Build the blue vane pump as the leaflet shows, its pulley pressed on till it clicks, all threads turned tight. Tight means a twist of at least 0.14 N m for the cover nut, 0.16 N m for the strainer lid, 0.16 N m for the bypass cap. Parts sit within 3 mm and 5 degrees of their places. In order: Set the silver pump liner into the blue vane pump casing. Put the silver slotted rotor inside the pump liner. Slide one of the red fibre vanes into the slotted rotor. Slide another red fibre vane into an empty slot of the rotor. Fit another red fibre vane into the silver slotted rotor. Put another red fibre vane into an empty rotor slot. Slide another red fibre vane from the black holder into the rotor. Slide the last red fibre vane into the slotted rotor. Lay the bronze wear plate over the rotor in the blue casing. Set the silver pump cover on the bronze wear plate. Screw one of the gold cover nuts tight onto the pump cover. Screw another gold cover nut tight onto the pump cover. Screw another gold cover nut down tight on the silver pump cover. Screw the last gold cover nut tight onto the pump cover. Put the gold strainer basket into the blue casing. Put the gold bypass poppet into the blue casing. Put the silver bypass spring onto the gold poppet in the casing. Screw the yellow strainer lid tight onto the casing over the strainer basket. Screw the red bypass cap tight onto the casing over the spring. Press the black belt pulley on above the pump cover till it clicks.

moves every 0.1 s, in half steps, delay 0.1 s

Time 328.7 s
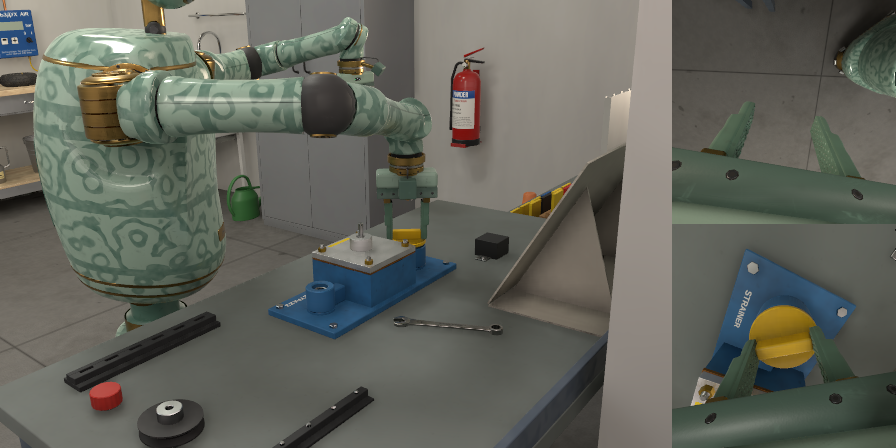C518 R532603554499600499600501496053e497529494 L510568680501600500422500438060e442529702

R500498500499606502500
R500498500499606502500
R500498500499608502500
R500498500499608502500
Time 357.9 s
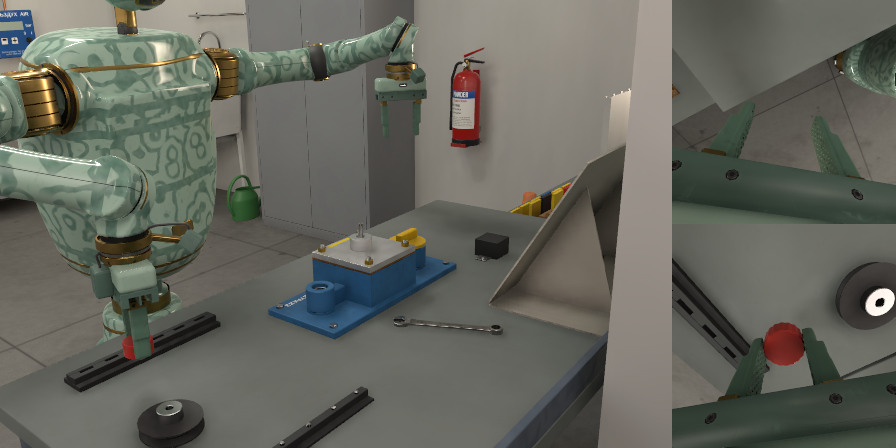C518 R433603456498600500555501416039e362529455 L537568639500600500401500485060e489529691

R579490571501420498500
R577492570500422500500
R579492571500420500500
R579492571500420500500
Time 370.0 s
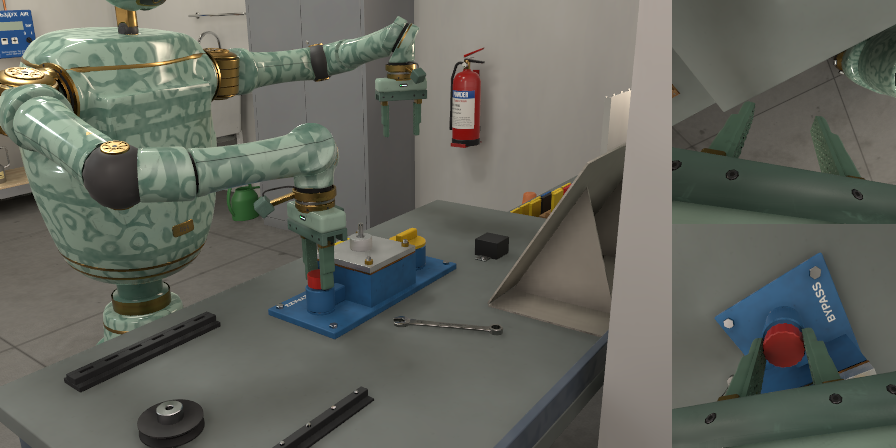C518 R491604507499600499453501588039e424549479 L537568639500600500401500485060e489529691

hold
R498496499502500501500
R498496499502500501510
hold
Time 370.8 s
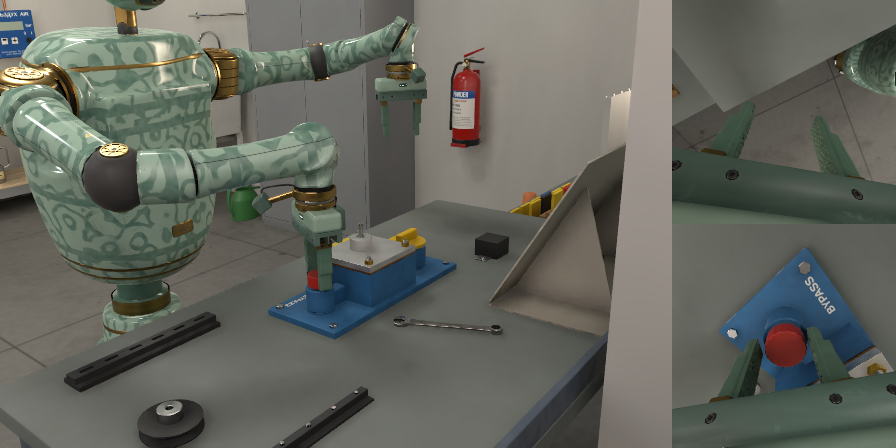C518 R490604507499600500463500593049e424549480 L537568639501600500401500485060e489529691

R500500500500416500500
R500498500500396500500
R499498502500392500500
R499500502500392500500
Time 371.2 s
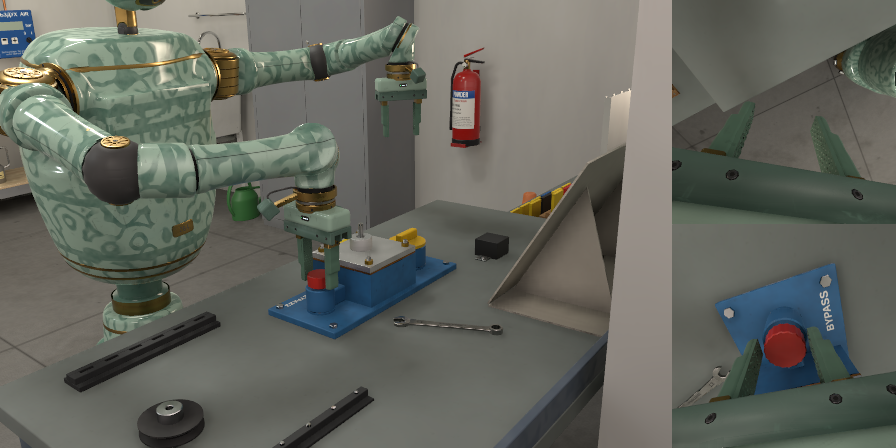C518 R491604507499600499423500564049e425546479 L537568639501600500401500485060e489529691

R500500500501392498500
R500498500501392498500e500488497
R499498502500392500500
R499498502500392500500
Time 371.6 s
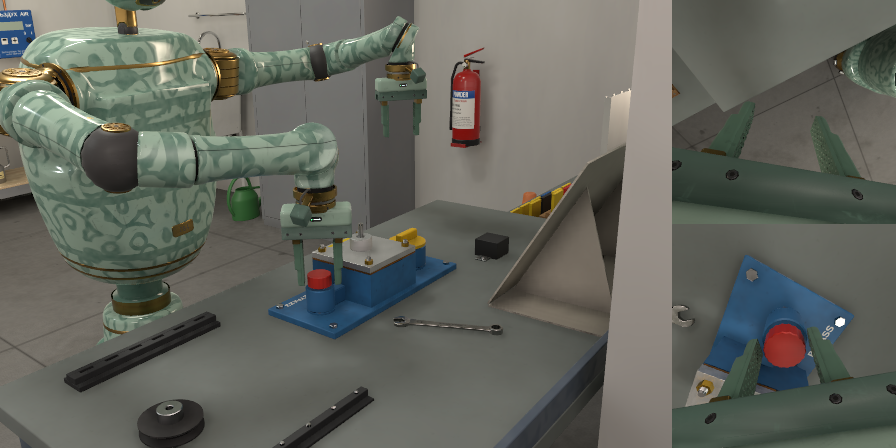C518 R491604507499600500400499490049e425542478 L537568639501600500401500485060e489529691

R500498500500392500500
R500498500501392498500
R500498500501392498500
R497500500500392500500
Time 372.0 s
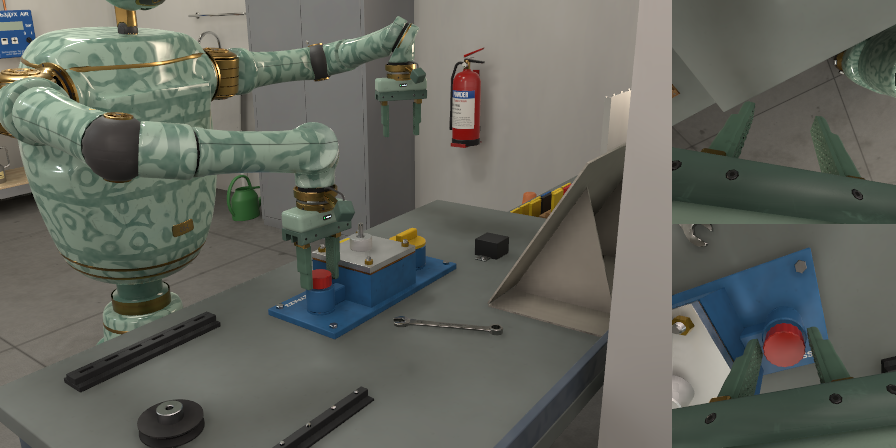C518 R491604507499600500430499429049e426538478 L537568639501600500401500485060e489529691

R497500500500394500500
R499498502500392500500
R500498500501392498500
R500498500501392498500
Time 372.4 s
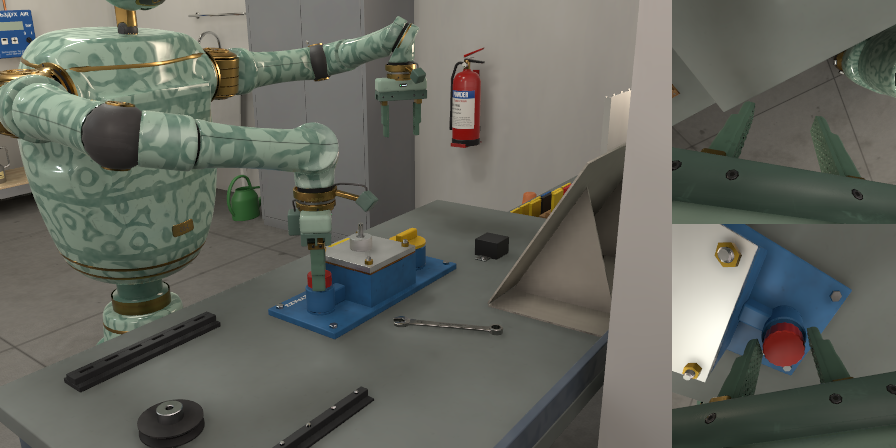C518 R491604507499600500511500401049e427534479 L537568639500600500401500485060e489529691

R498498499500394500500
R499498502500392500500
R500500500500392500500
R499500502500392500500
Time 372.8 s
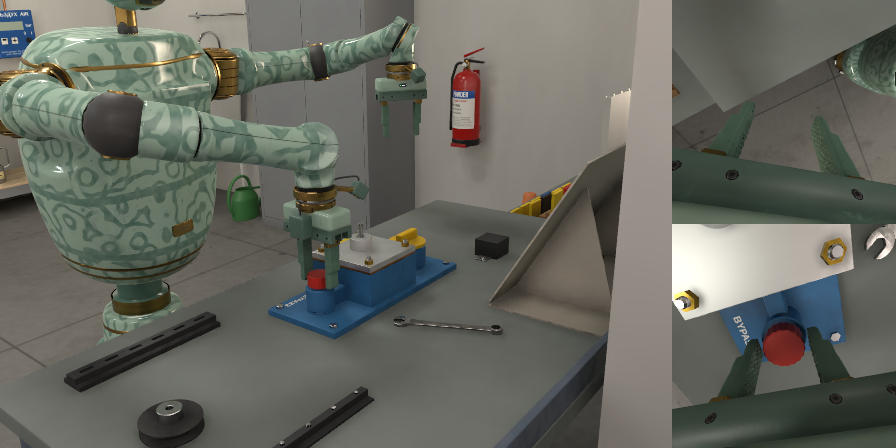C518 R491604507499600500578501437049e428531479 L537568639501600500401500485060e489529691

R500498500501392498500
R499498502501392498500
R498500499500400500500
R497500500500436500500
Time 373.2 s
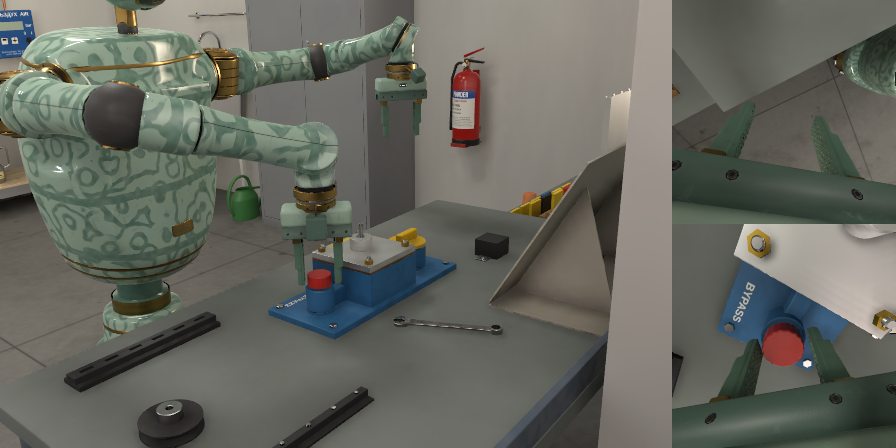C518 R491604507499600500600501501049e428528479 L537568639501600500401500485060e489529691

R500498500500476500500
hold
R500498500500500500476
hold
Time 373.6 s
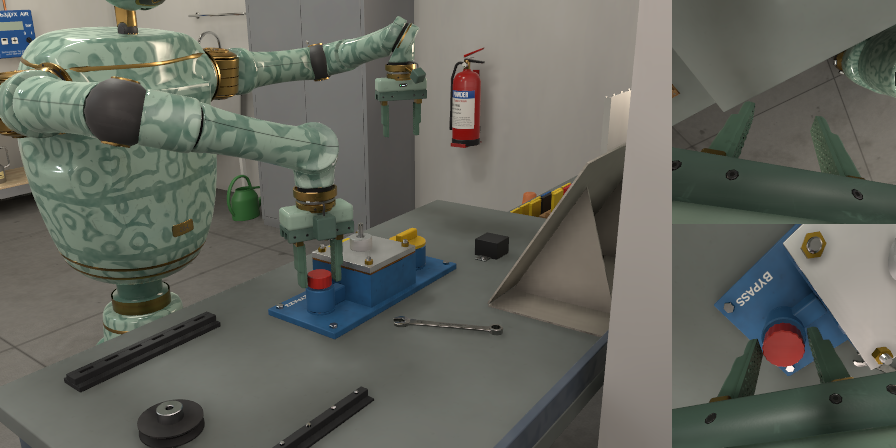C518 R491604507499600500592501539049e428527480 L537568639501600500401500485060e489529691

hold
hold
R500500500500508500500
R500500500500544500500
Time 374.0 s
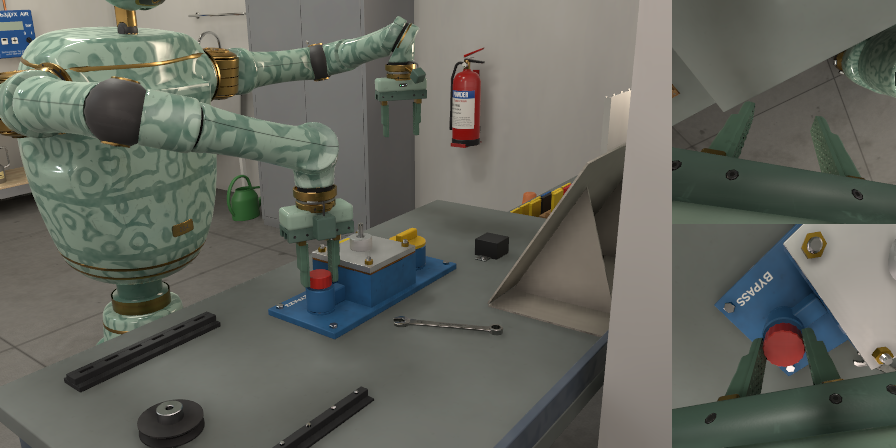C518 R491604507499600500592501539038e428527480 L537568639501600500401500485060e489529691

R500500500500584500500
R500500500500604500500
R500500500500608500500e498520496
R500498500500608500500
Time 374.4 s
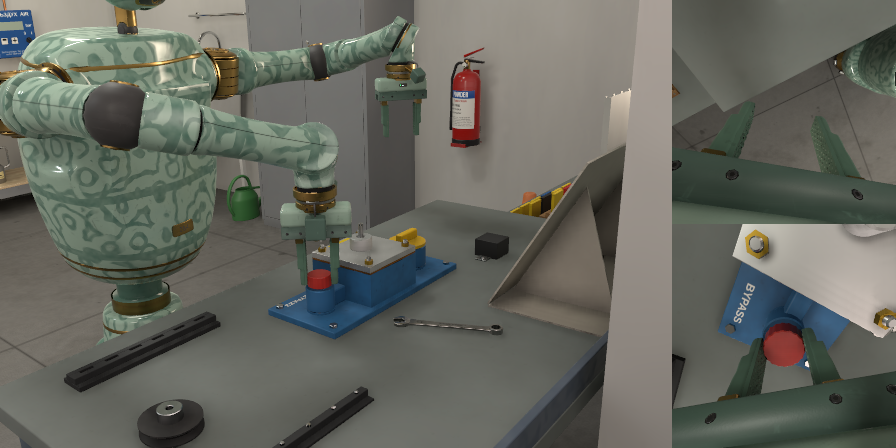C518 R491604507499600500599501490038e428528479 L537568639501600500401500485060e489529691

R500498500500608500500
R500498500500608500500
R498498499499608502500
R498498499502608501500
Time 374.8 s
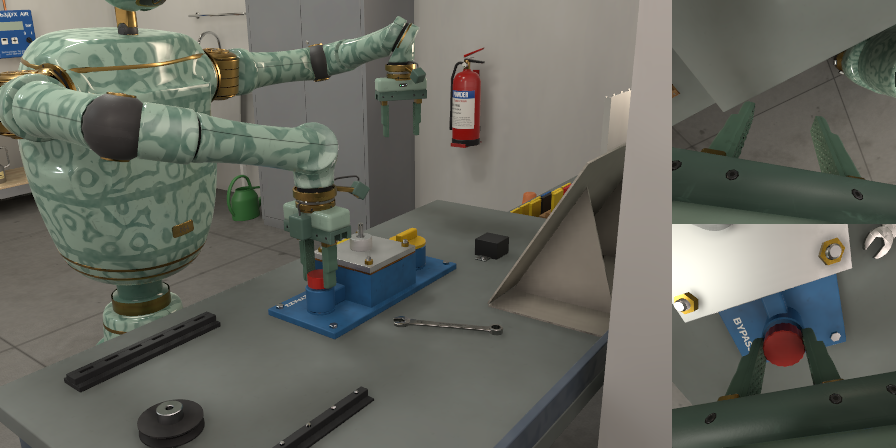C518 R491604507499600500563500422038e427532478 L537568639501600500401500485060e489529691

R498498499502608501500
R500498500502608501500
R500498500502608501500
R500498500502608501500
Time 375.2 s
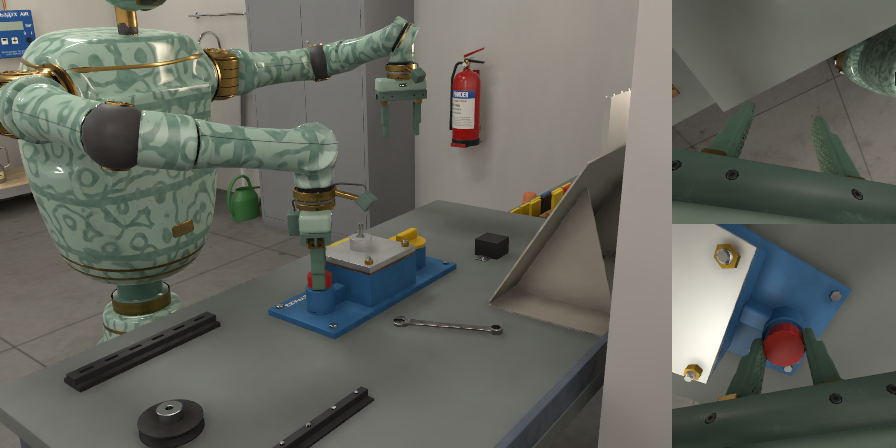C518 R491604507499600500499500400038e427535478 L537568639501600500401500485060e489529691

R498498499502608501500
R498498499500608500500
R498498499500606500500e496524502
R500498500502608501500
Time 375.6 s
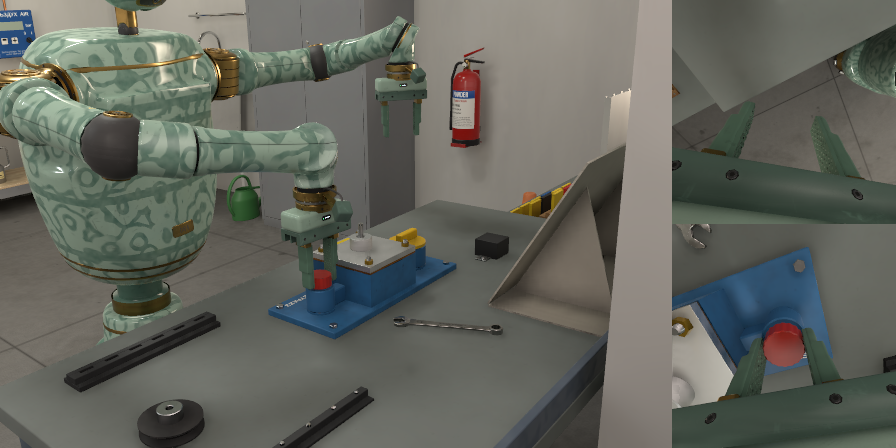C518 R491604507499600499428499430038e426538478 L537568639500600500401500485060e489529691

R500498500500608500500
R498498499500608500500
R498498499502608501500
R498498499500608500500
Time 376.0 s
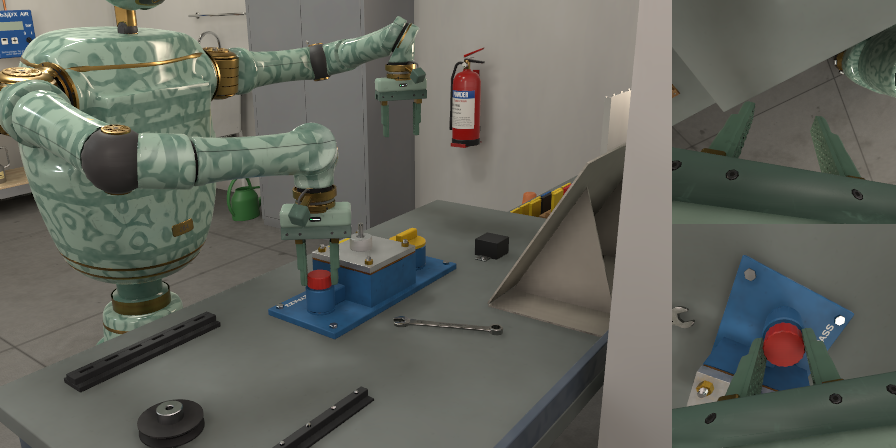C518 R491604507499600499401499512038e425543479 L537568639501600500401500485060e489529691

R498498499500608500500
R498496499502608501500
R498496499502600501500
R498496499502564501500
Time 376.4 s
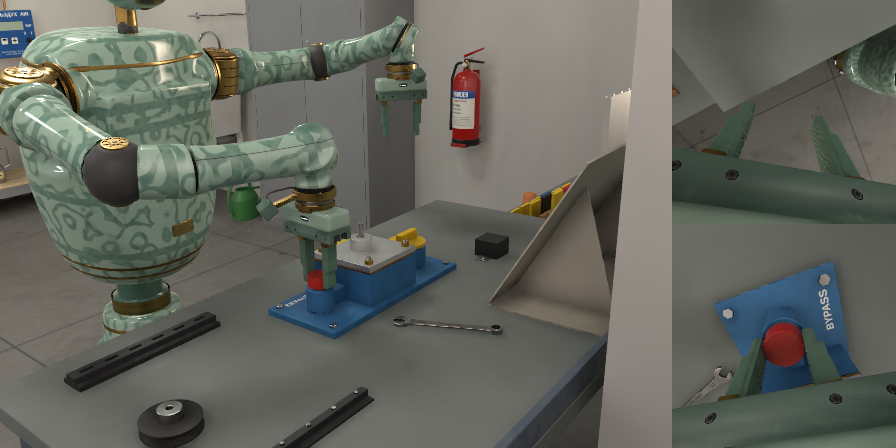C518 R491604507499600499438500579038e425548479 L537568639500600500401500485060e489529691

hold
hold
hold
R498496499502500501511
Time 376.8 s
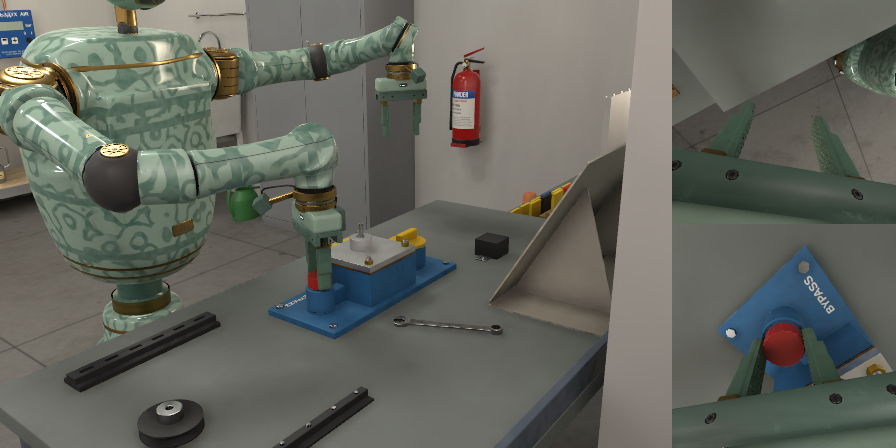C518 R491604507499600499463500593038e424550480 L537568639501600500401500485060e489529691

hold
hold
R499500502500498500500
R499500502500474500500
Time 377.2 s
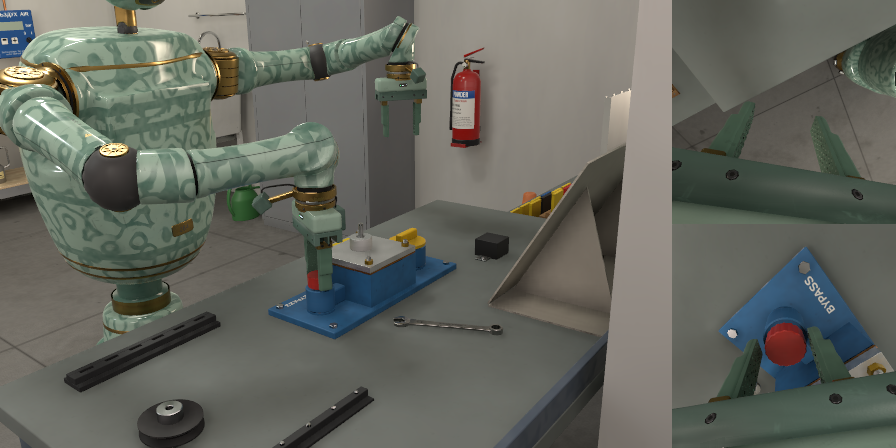C518 R491604507499600500464500593049e424549480 L537568639501600500401500485060e489529691

R499500502500434500500
R500498500500404500500
R500498500500392500500
R500498500500392500500
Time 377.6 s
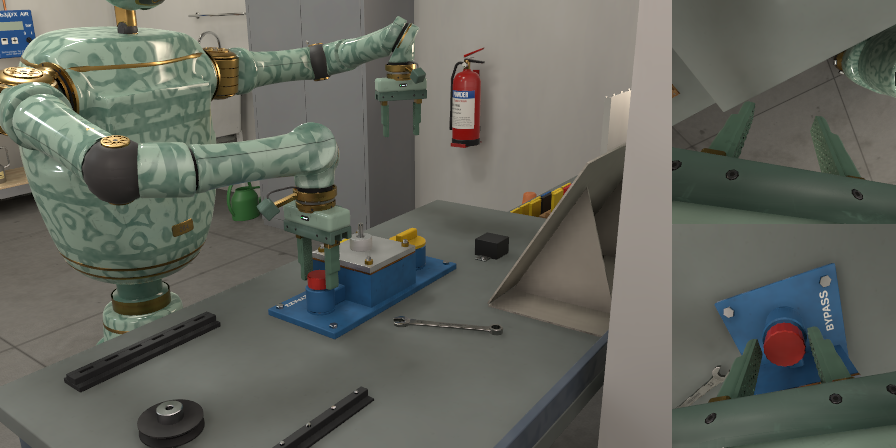C518 R491604507499600499423499564049e425547479 L537568639501600500401500485060e489529691

R499500502500392500500
R499500502501394498500
R499498502501394498500
R497498500500392500500
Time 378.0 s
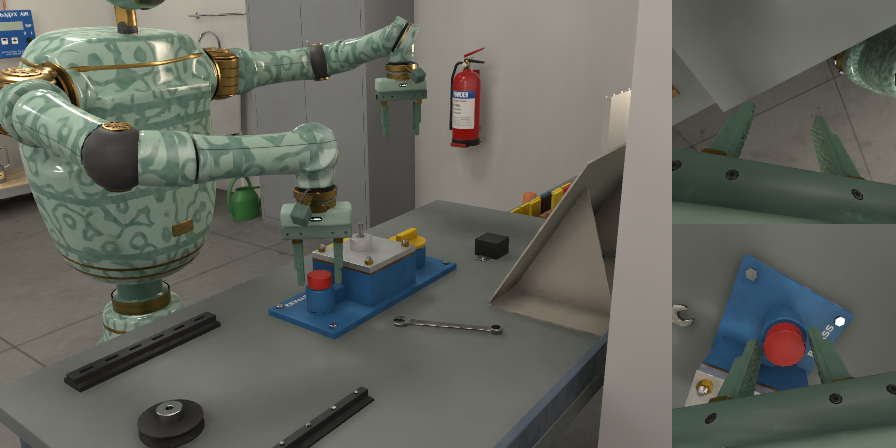C518 R491604507499600500400499490049e426542479 L537568639501600500401500485060e489529691

R500498500500392500500
R500498500500392500500
R499498502501392498500
R499498502501394498500e501490498
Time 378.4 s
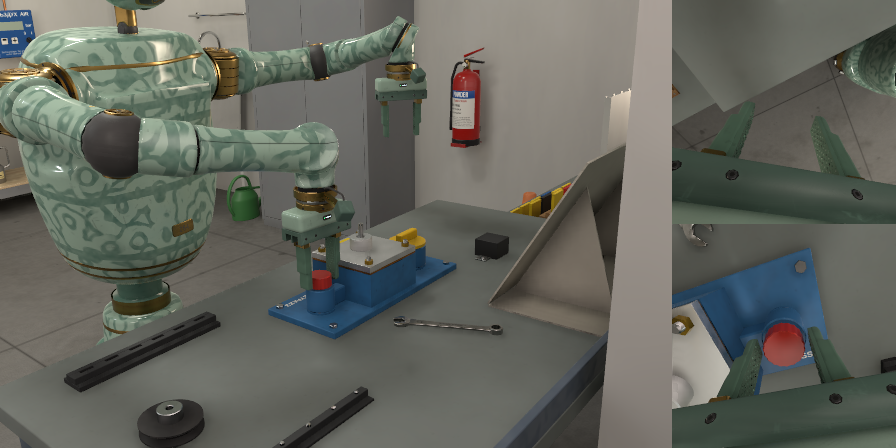C518 R491604507499600499430499429049e426537478 L537568639501600500401500485060e489529691

R498500499500392500500
R498500499500392500500
R500498500500394500500
R499498502500394500500
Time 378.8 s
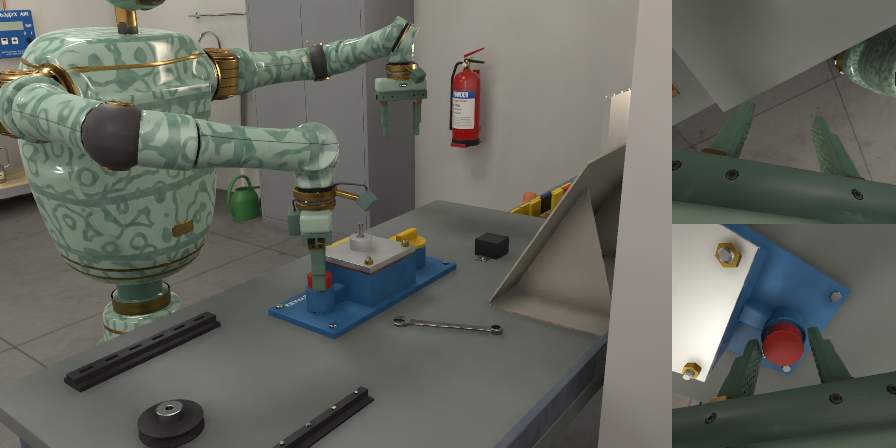C518 R491604507499600500511500401049e427534478 L537568639500600500401500485060e489529691

R499498502500392500500
R499500502501392498500
R500500500501392498500
R498498499500392500500
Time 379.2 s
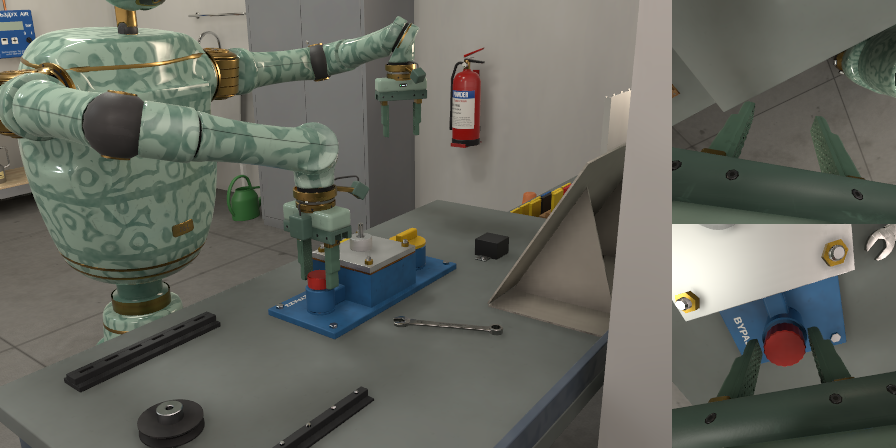C518 R491604507499600500578500437049e428531479 L537568639501600500401500485060e489529691

R500498500500392500500
R499498502500392500500
R500498500500392500500
R497500500500418500500
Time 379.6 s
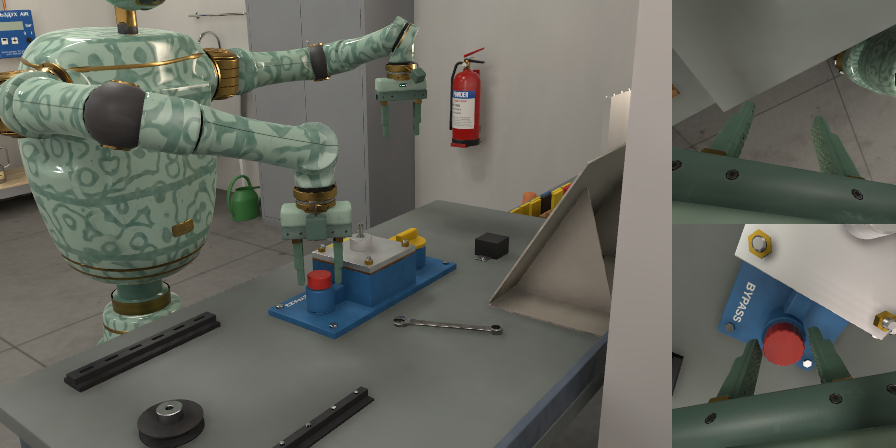C518 R491604507499600500599501512049e428528479 L537568639501600500401500485060e489529691

R500498500500458500500
hold
hold
R498500499500502500476
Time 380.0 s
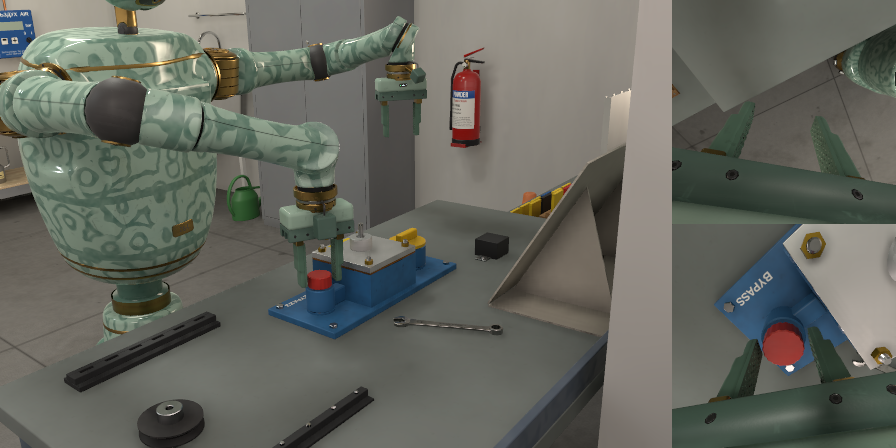C518 R491604507499600499592501539049e429527480 L537568639501600500401500485060e489529691

hold
hold
hold
R500500500500524500500
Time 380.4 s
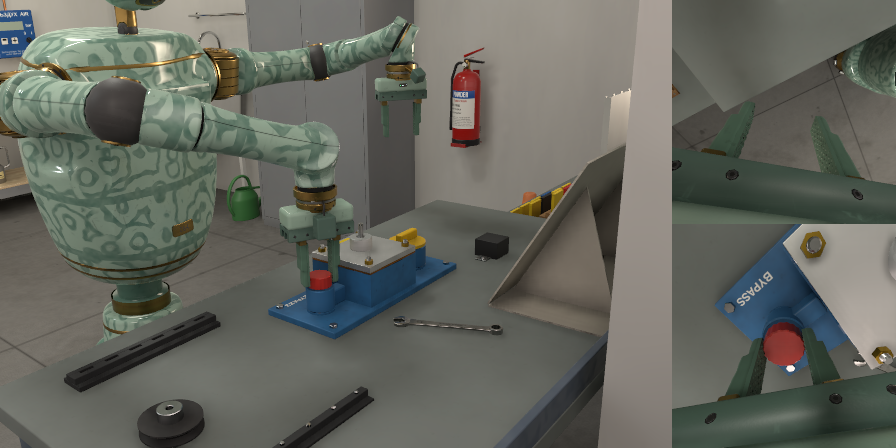C518 R491604507499600499592501539038e429527480 L537568639501600500401500485060e489529691

R500500500500566500500
R500500500500598500500
R500500500500608500500
R500500500500608500500e498520496
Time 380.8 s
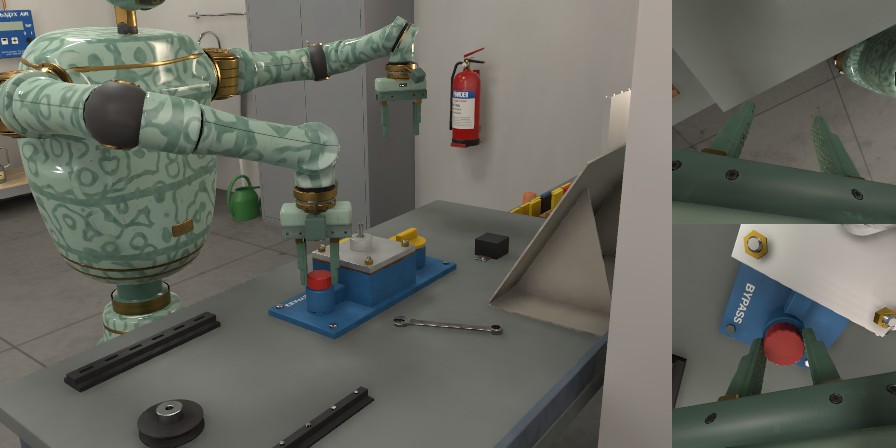C518 R491604507499600500599501489038e428528480 L537568639501600500401500485060e489529691

R500500500500610500500
R500500500500610500500
R500500500500608500500
R500498500500608500500
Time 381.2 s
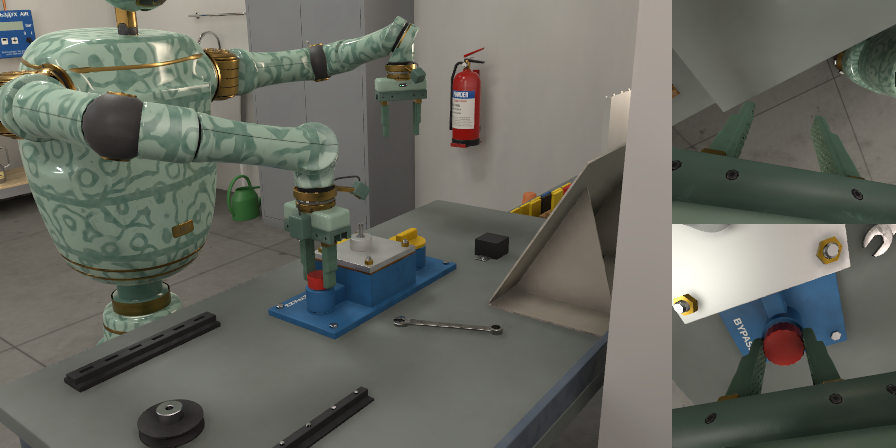C518 R491604507499600500562500421038e427531479 L537568639501600500401500485060e489529691

R498498499499610502500
R498498499499610502500
R500498500499610502500
R500498500499610502500
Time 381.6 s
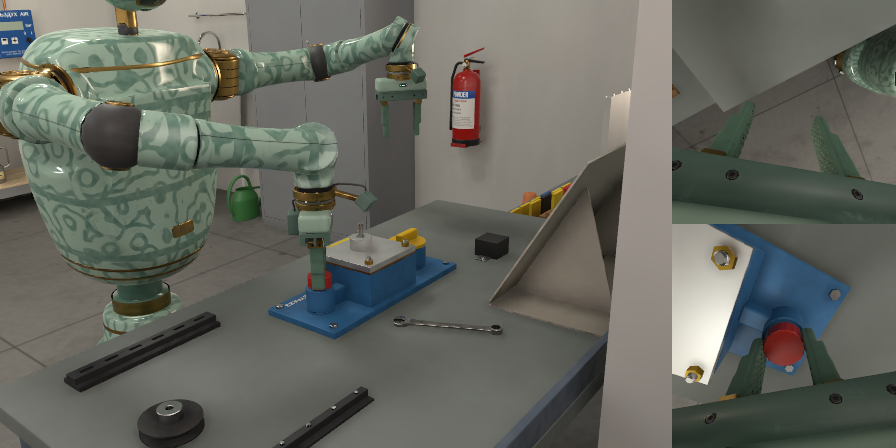C518 R491604507499600500487500401038e427534478 L537568639500600500401500485060e489529691

R500498500500610500500
R498498499499608502500
R498498499499608502500
R498498499499610502500
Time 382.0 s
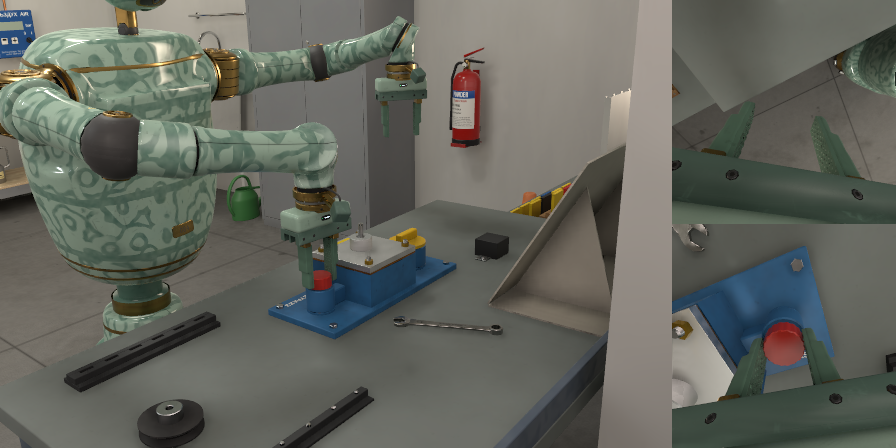C518 R491604507499600500426499433038e426538478 L537568639500600500401500485060e489529691

R498498499500610503500e495526504
R498498499500608503500
R498498499500608503500
R498498499500594503500
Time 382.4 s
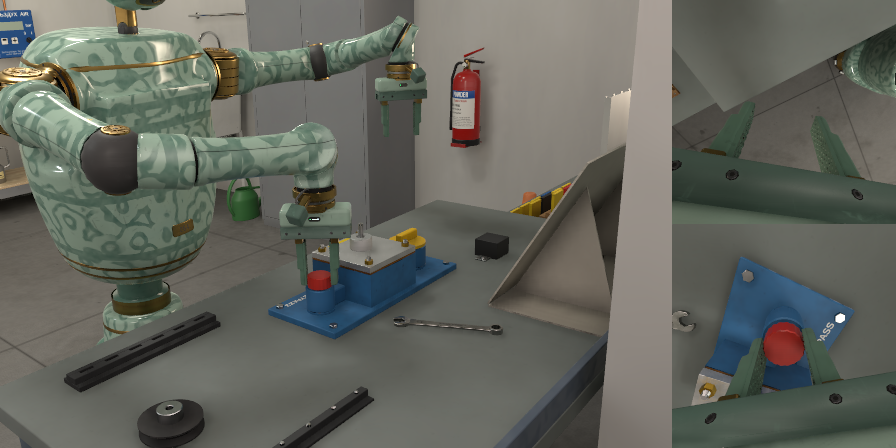C518 R491604507500600499400500506038e425543478 L537568639501600500401500485060e489529691

R498498499500568503500
R498498499502548501500
R500498500500546500500
R500498500500544500500
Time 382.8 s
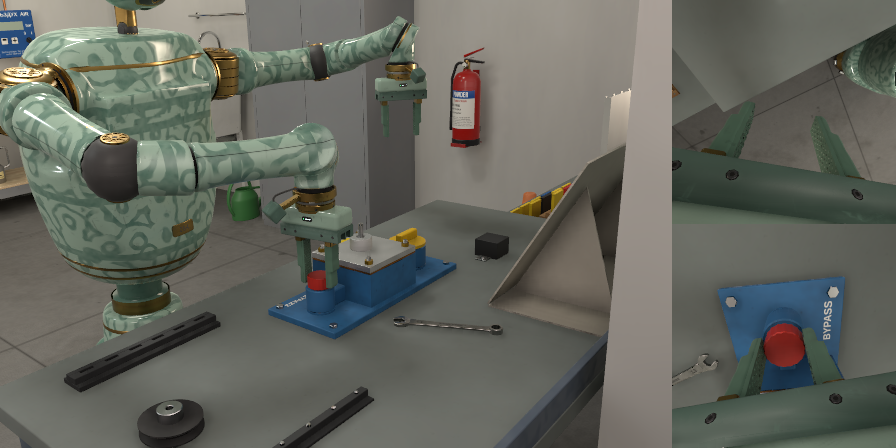C518 R490604507499600500418499557039e425546479 L537568639501600500401500485060e489529691

R502498501500542500500
R502498501500532500500
R500498500500520500500
hold
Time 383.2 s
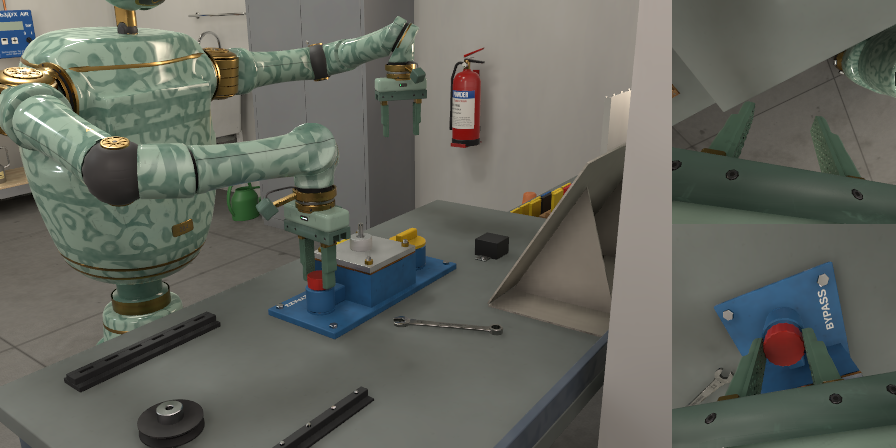C518 R490604507499600500433500574039e425547479 L537568639501600500401500485060e489529691

hold
R500498500500506500510
hold
hold
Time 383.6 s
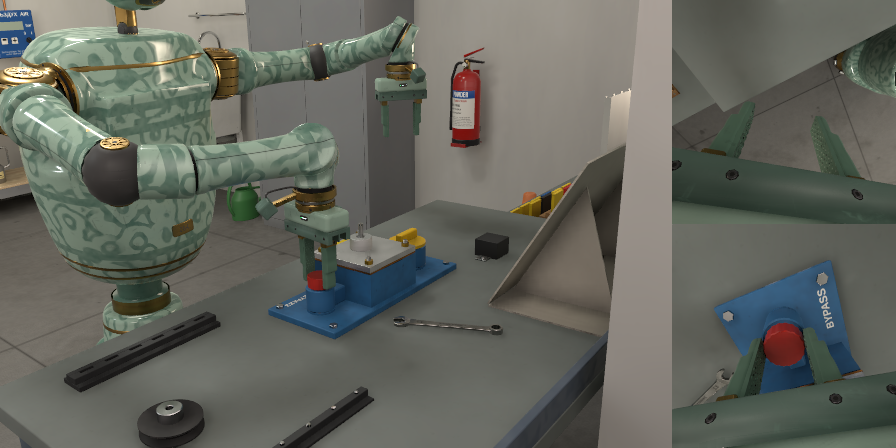C518 R490604507499600500434500575041e425547479 L537568639501600500401500485060e489529691

hold
R499498502
R500488500
R498478499
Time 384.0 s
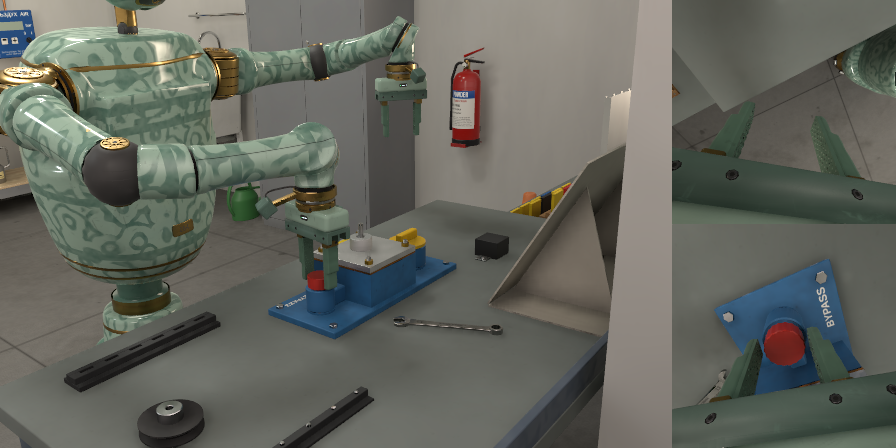C518 R491604507499600500436499577048e425547479 L537568639501600500401500485060e489529691

R496466495
R489462484
R472470455500498500500
R455486424500494500500
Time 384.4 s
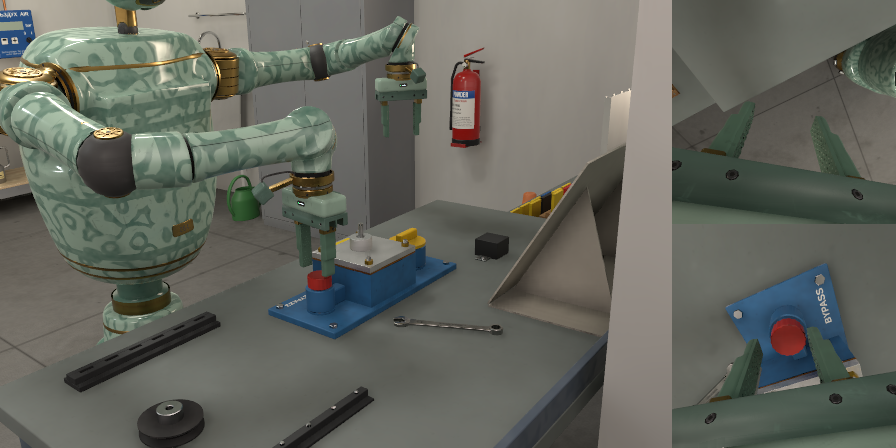C518 R489597504499600500436500576048e424544477 L537568639500600500401500485060e489529691

R444498406500494500500
R442506402500494500500
R442510402500494500500
R442512402499494502500
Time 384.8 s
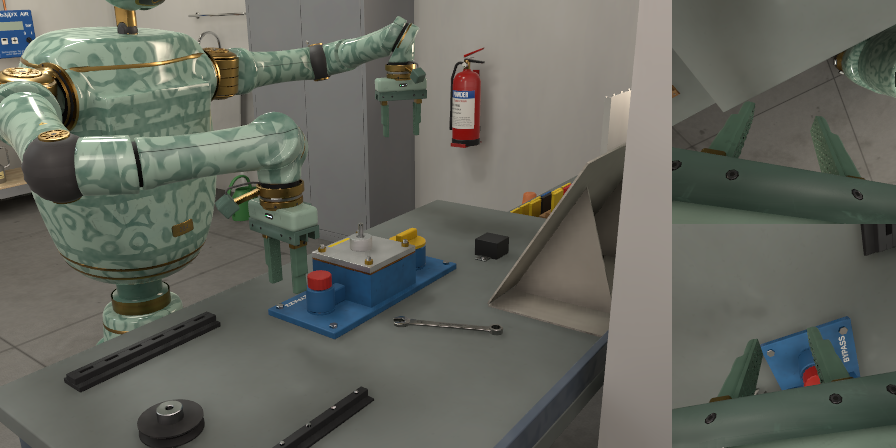C518 R478597485499600500432500574048e411542467 L537568639500600500401500485060e489529691

R441512400499494502500
R441512403500494500500
R442510402500494500500
R442510402499494502500
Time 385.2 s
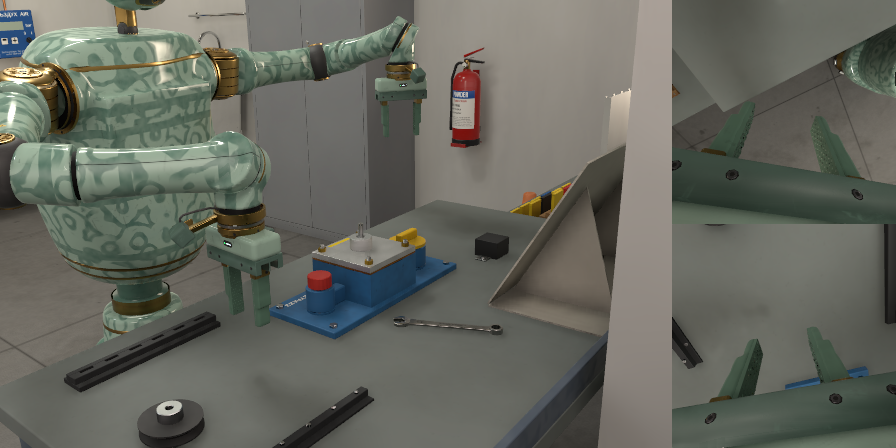C518 R465600464499600500429499570048e396541460 L537568639500600500401500485060e489529691

R442510402499494502500
R442510402500496500500
R444510403498496499500
R448510411498494499500
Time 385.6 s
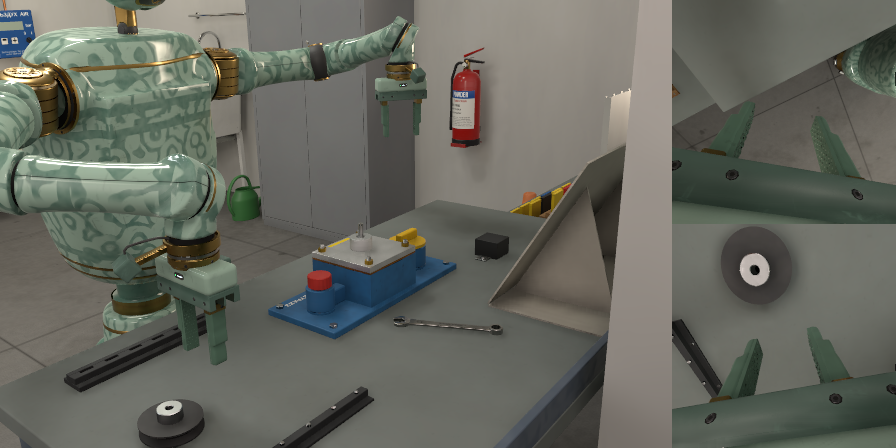C518 R455602446499600500426499568048e385540457 L537568639500600500401500485060e489529691

R460508434
R474504459
R488500480
hold
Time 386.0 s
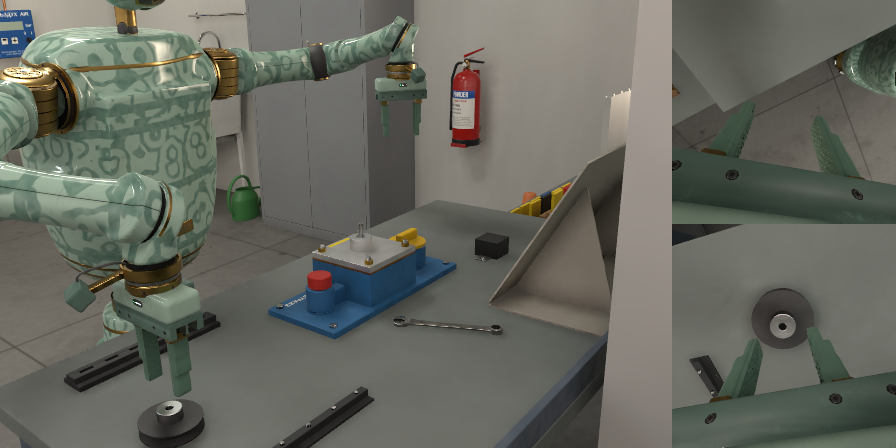C518 R446604431499600500425499566048e379540456 L537568639501600500401500485060e489529691

hold
hold
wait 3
R500498503
hold
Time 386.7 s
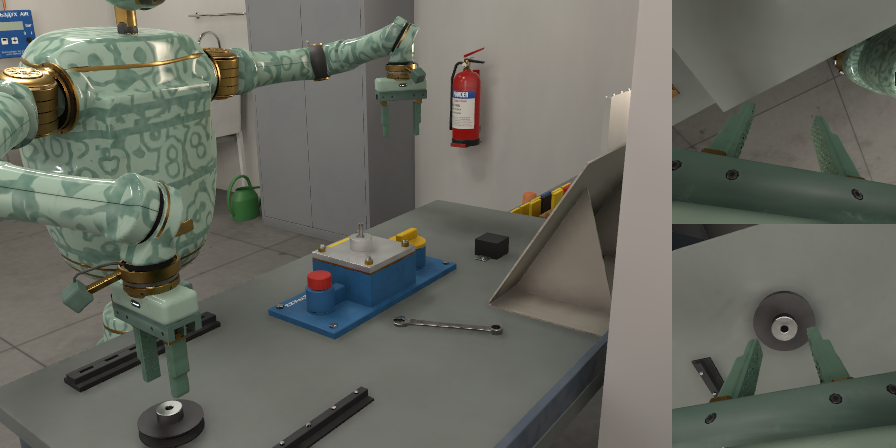C518 R446603431499600500425500566048e379540456 L537568639501600500401500485060e489529691

hold
hold
R498514499
R498530499500498500500
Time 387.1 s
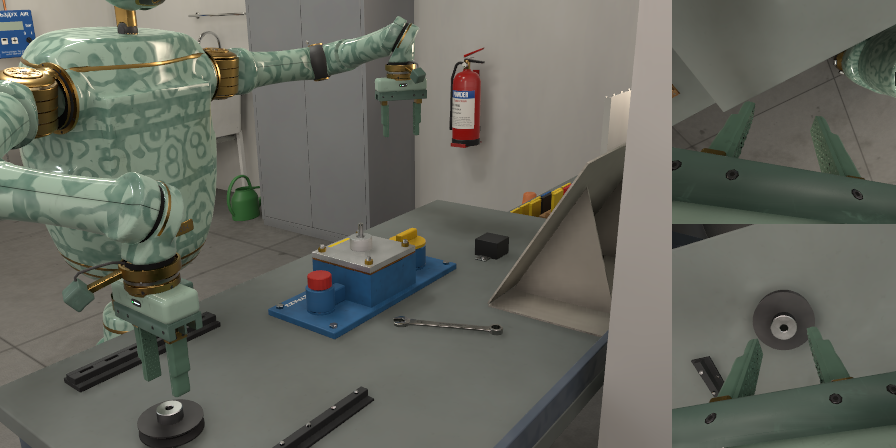C518 R446604431499600500425500566048e379540456 L537568639501600500401500485060e489529691

R499536502
R499534502
R500528500
R500524500
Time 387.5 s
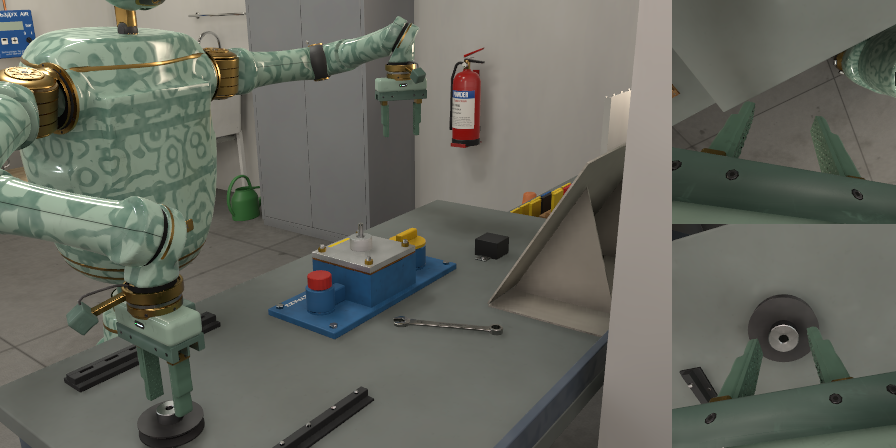C518 R446610431499600500424499565048e380543457 L537568639501600500401500485060e489529691

R500516500
R498510499
hold
R499500502
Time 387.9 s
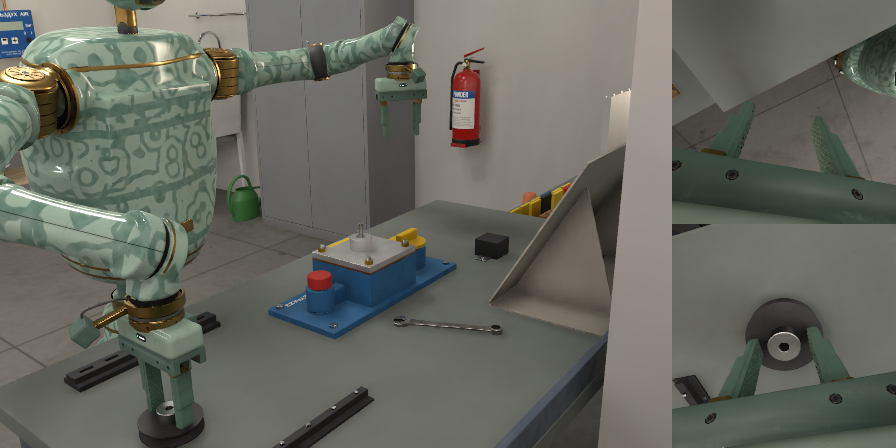C518 R446614431499600500424499565048e381544457 L537568639501600500401500485060e489529691

R499498502500500500472
hold
R500500500
hold
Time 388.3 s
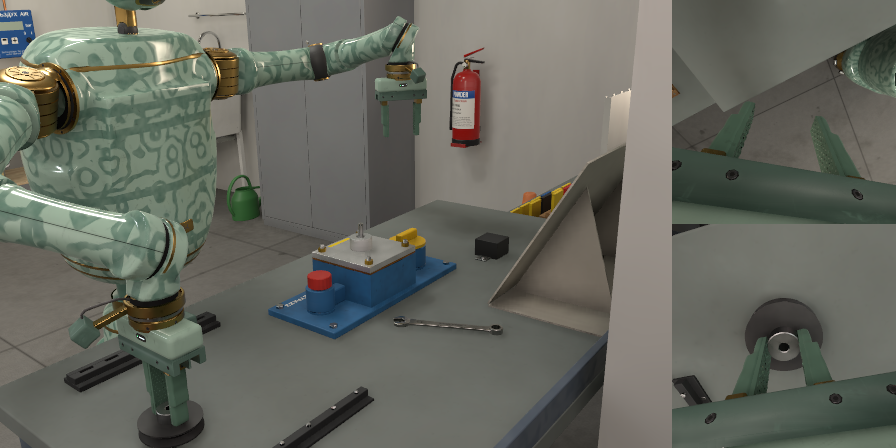C518 R446614431499600500424499565029e381544457 L537568639501600500401500485060e489529691

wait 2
R500484500
R499468502
R502448507
R509434515500498500500
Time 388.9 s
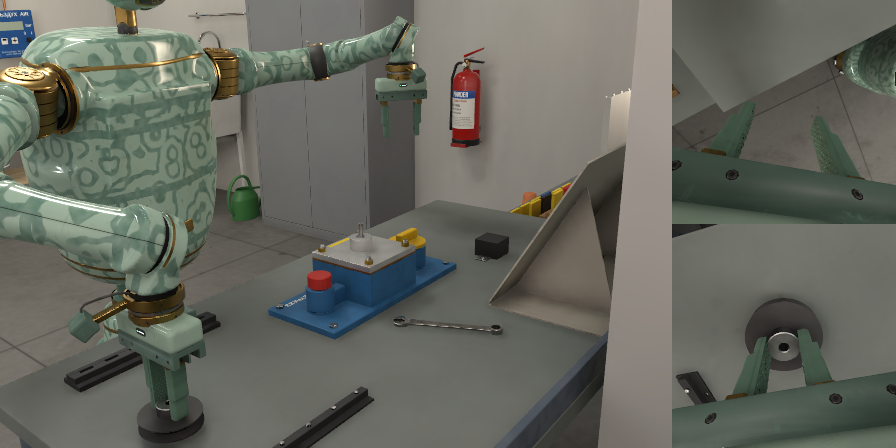C518 R446611431499600500424499565029e380543457 L537568639500600500401500485060e489529691

R523440538500494500500
R538454562500490500500
R548466578500488500500
R555470586500488500500
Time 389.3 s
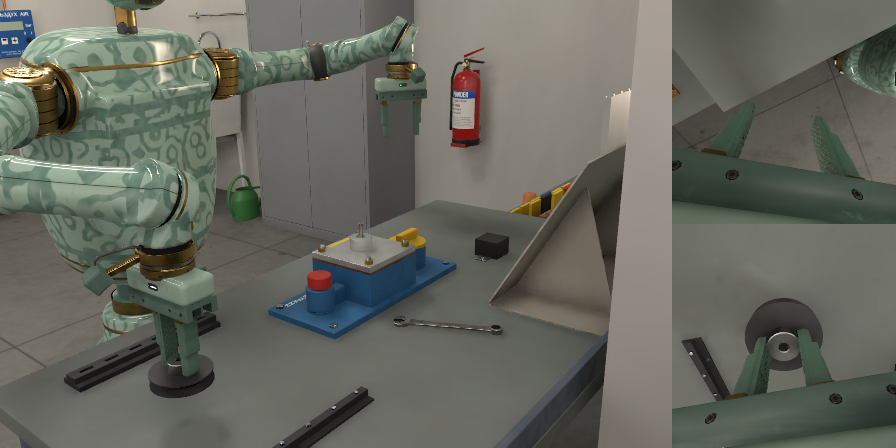C518 R450600438499600500422500562029e381539456 L537568639501600500401500485060e489529691

R556474591502488501500
R557472590500486500500
R556472591501486498500
R556472591501486498500
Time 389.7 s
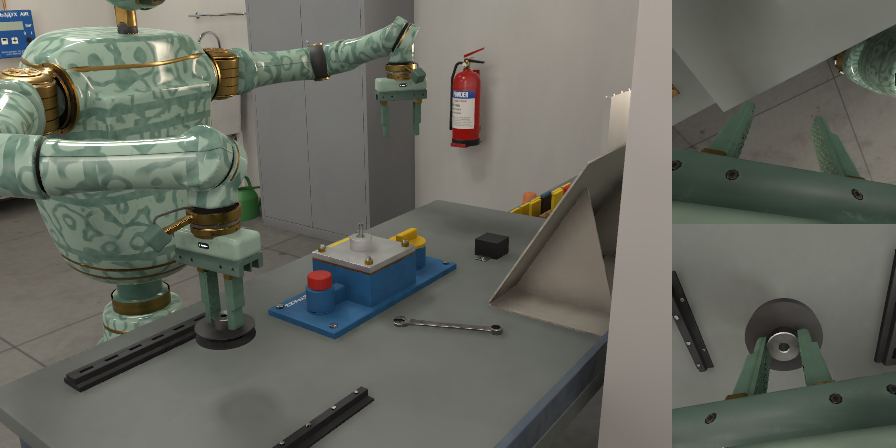C518 R461595454499600499417499556029e391537458 L537568639501600500401500485060e489529691

R554474590500486500500
R555474589500486500500
R557472590500488500500
R554472590500488500500
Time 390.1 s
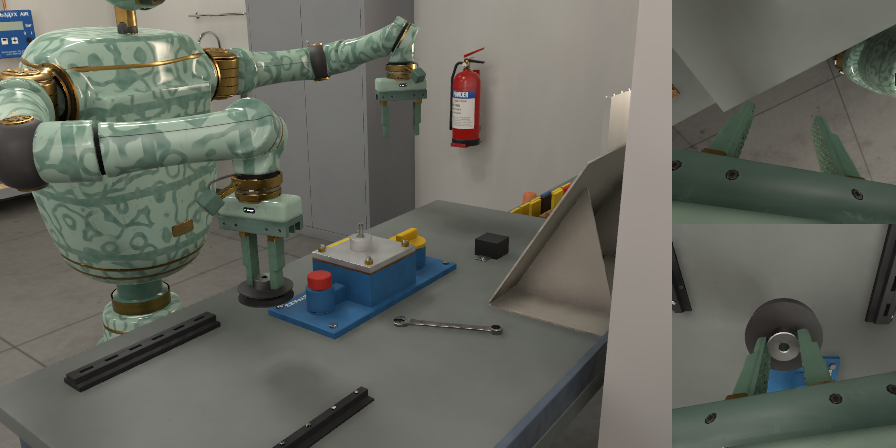C518 R474589476499600499411500546029e404536462 L537568639501600500401500485060e489529691

R556472591501486498500
R554474590501486498500
R554474590500486500500
R555472589500486500500
